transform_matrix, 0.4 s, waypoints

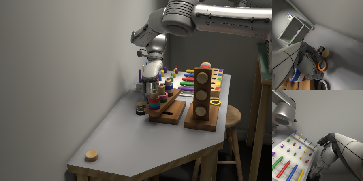R 546 -293 245, 0 0 -100, 100 0 0, 104, tips 9 -10 133, 25 112 135, 7 113 135, -11 113 131. L 615 25 34, -18 1 -98, -9 -100 0, 52, tips 13 -16 134, 25 -85 135, 7 -85 135, -11 -44 71. Base. Camera 317 1044 558, 31 -85 -42, -95 -32 -5
right matrix: -0.001 1.000 -0.002 0.546 1.000 0.001 0.001 -0.293 0.001 -0.002 -1.000 0.245; gripper: 0.104; thumb: 0.009 -0.010 0.133; index: 0.025 0.112 0.135; middle: 0.007 0.113 0.135; ring: -0.011 0.113 0.131
left matrix: 0.980 -0.092 -0.175 0.615 -0.091 -0.996 0.015 0.025 -0.176 0.002 -0.984 0.034; gripper: 0.052; thumb: 0.013 -0.016 0.134; index: 0.025 -0.085 0.135; middle: 0.007 -0.085 0.135; ring: -0.011 -0.044 0.071
base: 0.000 0.000 0.000

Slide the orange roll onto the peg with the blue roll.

left matrix: 0.980 -0.097 -0.173 0.616 -0.096 -0.995 0.014 0.024 -0.173 0.003 -0.985 0.018; gripper: 0.038; thumb: 0.014 -0.025 0.134; index: 0.025 -0.076 0.135; middle: 0.007 -0.077 0.135; ring: -0.011 -0.044 0.070
